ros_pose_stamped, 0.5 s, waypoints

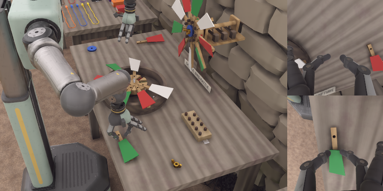R 332 -334 47, 4 0 -100, 97 24 4, 23, tips 0 -21 145, 23 102 130, 0 20 146, -23 102 129. L 480 360 141, -5 -5 -100, 50 86 -7, 24, tips 0 22 145, 23 -102 129, 0 -20 146, -23 -102 129. Base. Camera 239 -1286 1049, 15 76 -63, 98 -19 1
right_pose: {position: {x: 0.3318, y: -0.3339, z: 0.0473}, orientation: {x: 0.618, y: 0.786, z: 0.013, w: 0.015}}
right_gripper: {position: 0.0230}
right_thumb: {thumb_x: 0.0000, thumb_y: -0.0208, thumb_z: 0.1446}
right_index: {index_x: 0.0230, index_y: 0.1020, index_z: 0.1295}
right_middle: {middle_x: 0.0000, middle_y: 0.0199, middle_z: 0.1461}
right_ring: {ring_x: -0.0230, ring_y: 0.1022, ring_z: 0.1294}
left_pose: {position: {x: 0.4798, y: 0.3603, z: 0.1410}, orientation: {x: -0.262, y: -0.964, z: 0.032, w: 0.016}}
left_gripper: {position: 0.0237}
left_thumb: {thumb_x: 0.0000, thumb_y: 0.0217, thumb_z: 0.1448}
left_index: {index_x: 0.0230, index_y: -0.1022, index_z: 0.1291}
left_middle: {middle_x: 0.0000, middle_y: -0.0196, middle_z: 0.1464}
left_ring: {ring_x: -0.0230, ring_y: -0.1023, ring_z: 0.1294}
base: {forward: 0.0000, left: 0.0000, turn_left: 0.000}

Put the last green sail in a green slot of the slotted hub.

right_pose: {position: {x: 0.3310, y: -0.3263, z: 0.0290}, orientation: {x: 0.625, y: 0.780, z: 0.013, w: 0.014}}
right_gripper: {position: 0.0236}
right_thumb: {thumb_x: 0.0000, thumb_y: -0.0198, thumb_z: 0.1446}
right_index: {index_x: 0.0230, index_y: 0.1014, index_z: 0.1300}
right_middle: {middle_x: 0.0000, middle_y: 0.0198, middle_z: 0.1462}
right_ring: {ring_x: -0.0230, ring_y: 0.1024, ring_z: 0.1292}
left_pose: {position: {x: 0.4797, y: 0.3604, z: 0.1409}, orientation: {x: -0.262, y: -0.964, z: 0.033, w: 0.016}}
left_gripper: {position: 0.0229}
left_thumb: {thumb_x: 0.0000, thumb_y: 0.0211, thumb_z: 0.1448}
left_index: {index_x: 0.0230, index_y: -0.1023, index_z: 0.1290}
left_middle: {middle_x: 0.0000, middle_y: -0.0193, middle_z: 0.1464}
left_ring: {ring_x: -0.0230, ring_y: -0.1022, ring_z: 0.1297}
base: {forward: 0.0000, left: -0.0001, turn_left: 0.000}
